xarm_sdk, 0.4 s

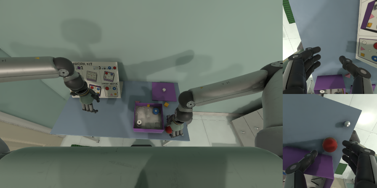R 300 -198 845, 0 -1 -100, -96 -30 1, 67, tips 0 -43 145, 23 41 147, 0 42 146, -23 42 147. L 417 300 938, 0 -1 -100, 98 -21 0, 49, tips 0 34 145, 23 -33 146, 0 -33 147, -23 -33 147. Base. Head 0 56. Camera 125 0 1503, 56 0 -83, 0 -100 0
right.set_servo_cartesian([299.6, -197.8, 845.3, 179.7, -0.6, -72.8])
right.set_gripper_position(453)
right.move_thumb(0.0, -43.1, 144.5)
right.move_index(23.0, 41.5, 146.6)
right.move_middle(0.0, 41.8, 146.4)
right.move_ring(-23.0, 41.5, 146.6)
left.set_servo_cartesian([417.1, 299.7, 937.7, -179.9, 0.5, 77.7])
left.set_gripper_position(332)
left.move_thumb(0.0, 34.4, 144.8)
left.move_index(23.0, -32.9, 146.4)
left.move_middle(0.0, -32.5, 146.7)
left.move_ring(-23.0, -33.0, 146.6)
base.move(0.0, 0.0, 0.0)
head.move(0.0, 56.0)

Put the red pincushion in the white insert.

right.set_servo_cartesian([300.0, -197.0, 842.0, 179.7, -0.6, -72.9])
right.set_gripper_position(456)
right.move_thumb(0.0, -43.5, 144.5)
right.move_index(23.0, 41.8, 146.6)
right.move_middle(0.0, 41.5, 146.5)
right.move_ring(-23.0, 41.6, 146.6)
left.set_servo_cartesian([417.4, 300.3, 937.3, -179.9, 0.5, 77.7])
left.set_gripper_position(336)
left.move_thumb(0.0, 34.0, 144.8)
left.move_index(23.0, -33.3, 146.5)
left.move_ring(-23.0, -32.4, 146.6)
base.move(0.0, 0.1, 0.0)
